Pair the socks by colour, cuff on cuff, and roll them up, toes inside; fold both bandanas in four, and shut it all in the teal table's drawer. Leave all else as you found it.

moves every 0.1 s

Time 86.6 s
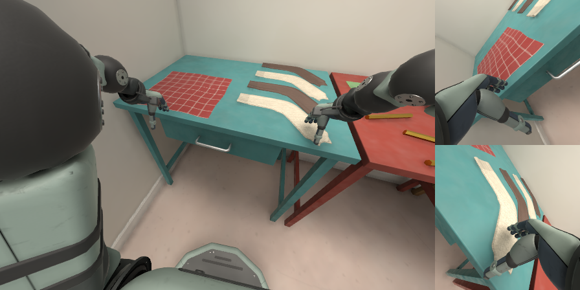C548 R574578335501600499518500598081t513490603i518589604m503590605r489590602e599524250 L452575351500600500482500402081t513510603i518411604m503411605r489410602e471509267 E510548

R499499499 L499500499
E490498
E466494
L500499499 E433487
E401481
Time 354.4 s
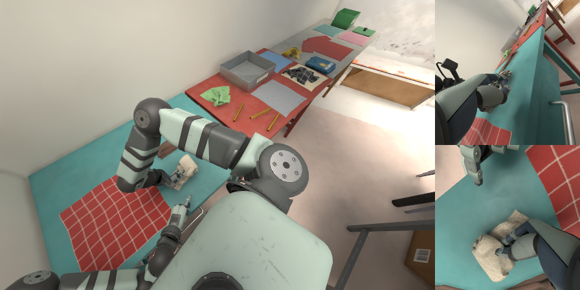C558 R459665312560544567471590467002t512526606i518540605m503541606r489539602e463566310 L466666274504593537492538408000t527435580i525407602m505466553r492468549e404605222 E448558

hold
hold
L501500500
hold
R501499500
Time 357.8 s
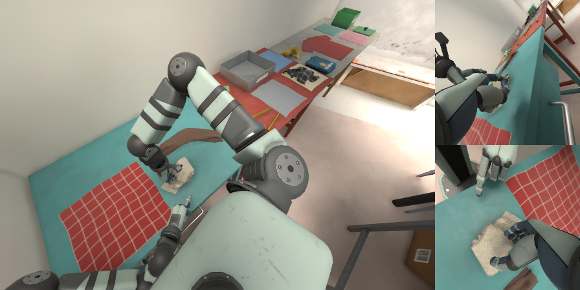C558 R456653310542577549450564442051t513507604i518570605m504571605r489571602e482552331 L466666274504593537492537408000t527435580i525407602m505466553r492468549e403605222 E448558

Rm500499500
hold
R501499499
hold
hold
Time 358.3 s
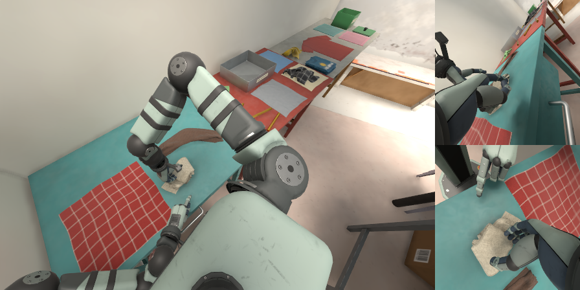C558 R456653310543576549450565442051t513507604i518570605m504571605r489571602e483552331 L466666274504593537492537408000t527435580i525407602m505466553r492468549e403605222 E448558

hold
R508498508497505504500t500505500i500496500m500497500r500497500 L502496505
R515495517495510507500t500507500i500495500m500495500r500495500 L503493510
R519494522494511509500i500495500 L505492513500501501500
R520495521494511509500i500496500m500495500r500496500 L505491513
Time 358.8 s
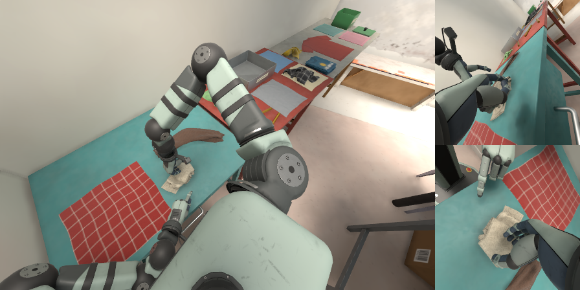C558 R462652317540584537436554446040t513513604i518566605m504566605r489566602e496551339 L467663279504593537491538408000t527435580i525407602m505466553r492468549e403602225 E448558

R519495520494511508500t500504500i500498500m500499500e549506523 L505491512
R517494519494511508500t500500501m500499500 L504492511
R518494519494512508500t500501500i500499500 L503492512
R519495519495511508500t500506500i500496500m500498500 L503492512
R519495520495511508500t500502500i500499500m499500500 L504492512
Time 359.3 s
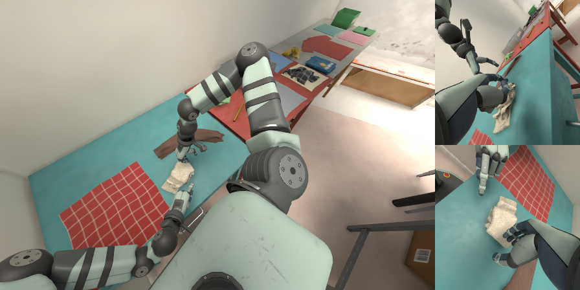C558 R472650327532593519418537456034t513517604i518562605m504564605r489565602e524554349 L468659287504593537491537408000t527435580i525407602m505466553r492468549e404594232 E448558

R520495519495512508500t500499500m500499500 L504492512e500489506
R525499517496512508500 L504496515501502500500
R531504515498513507500i500501500 L504500518501503500500
R534506514500514506500 L505501520500504500500
R534506514500514506500 L505501521500504500500
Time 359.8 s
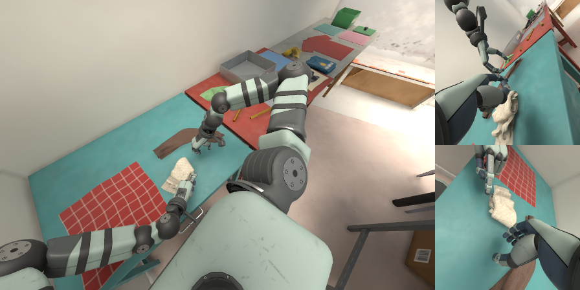C558 R486651335522597508405523477036t513515604i518563605m504564605r489565602e556565345 L471657297505593537487538408000t527435580i525407602m505466553r492468549e405588236 E448558

R535506514499514507500 L505502521500504500500
R535507513499514507500 L505502521500505500500
R534507512500514507500e546543458 L505501521500505500500
R534506512500514507500 L504501521501504500500
R535506513499514506500 L505502521501504500500
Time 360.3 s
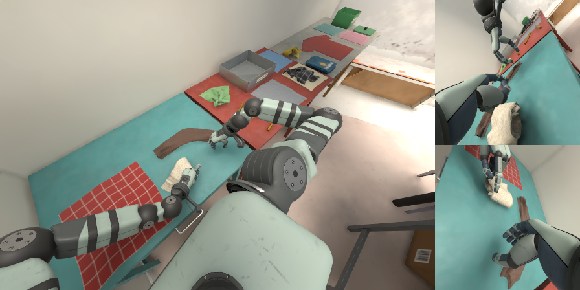C558 R502654342510599502401510500036t513515604i518563605m504564605r489565602e583588324 L473658308508593537480538410000t527435580i525407602m505466553r492468549e408585242 E448558

R534506513499514506500 L505502521500504500500e508502508
R534507513500514506500 L505501521500504500500
R532506512500514506500 L504501520500504500500
R520503506500508504500 L503501511
L501499503
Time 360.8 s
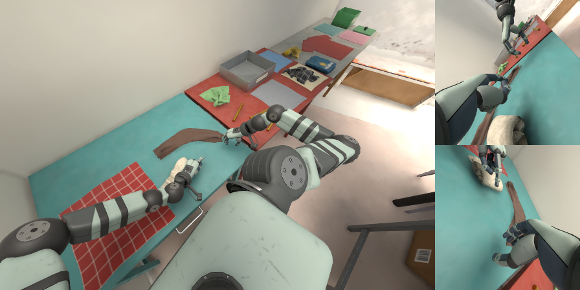C558 R518658349500600500403500523036t513515604i518563605m504564605r489565602e593597305 L475660319510593536474537411000t527435580i525407602m505466553r492468549e412586246 E448558

L500499499501500500500
R499499499
hold
hold
R500499499500501500500
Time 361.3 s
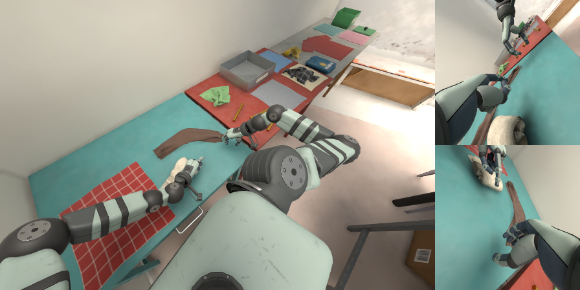C558 R518658349500600500403500523036t513515604i518563605m504564605r489565602e593597305 L475660319510593536474538411000t527435580i525407602m505466553r492468549e412586246 E448558

B504498501
B515493505
B528487510
B538483514
B541481514
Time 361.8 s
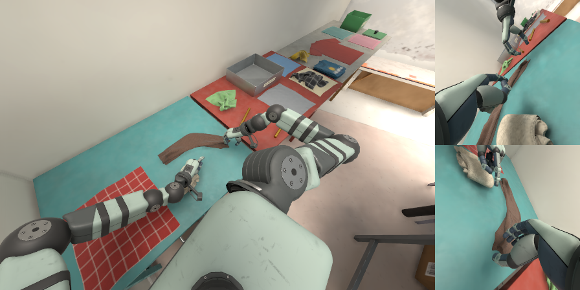C558 R518658350500600500403500523036t513515604i518563605m504564605r489565602e594597303 L475660319510593537474538411000t527435580i525407602m505466553r492468549e413586245 E448558

B535484512
R501498496 B522490508
B508496503
hold
hold
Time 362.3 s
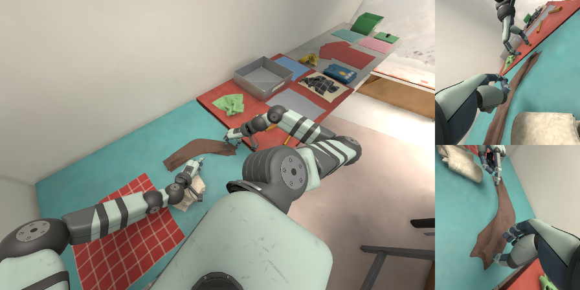C558 R518657348500600500403500523036t513515604i518563605m504564605r489565602e593597304 L475659318510592537474538411000t527435580i525407602m505466553r492468549e412586246 E448558

hold
hold
hold
hold
hold
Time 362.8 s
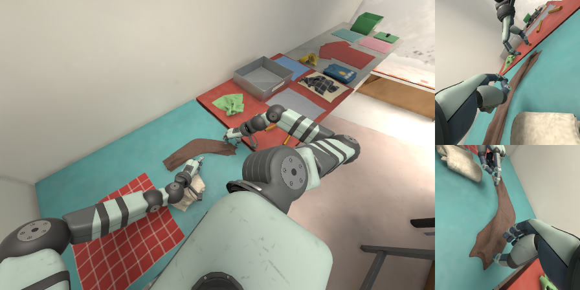C558 R518658349500600500403500523036t513515604i518563605m504564605r489565602e593596304 L475660319510593536474538411000t527435580i525407602m505466553r492468549e413586246 E448558

hold
hold
R497507499
R495514499500500501500
R495516498501499501500
